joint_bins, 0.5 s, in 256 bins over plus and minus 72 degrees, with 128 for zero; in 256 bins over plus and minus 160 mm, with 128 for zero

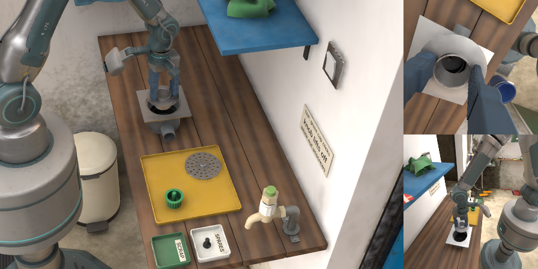R joints -11 27 121 0 37 -79, 454 84 978, -9 -1 -100, -100 0 9, 50. Torso joints 255. Camera -36 -1185 2176, 33 63 -71, 91 -42 5

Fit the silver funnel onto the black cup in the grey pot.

123 134 124 129 127 133 112 128
